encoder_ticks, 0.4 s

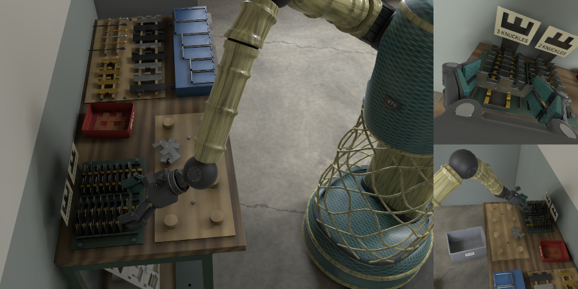R joints 125 2 15 88 -114 -46 -49, 997 -212 69, 73 -47 -50, -54 -84 1, 99. Torso joints 559. Camera 1198 471 1038, -40 -54 -74, -80 60 -1
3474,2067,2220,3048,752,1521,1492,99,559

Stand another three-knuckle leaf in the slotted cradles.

3456,2047,2200,3050,662,1488,1581,90,559
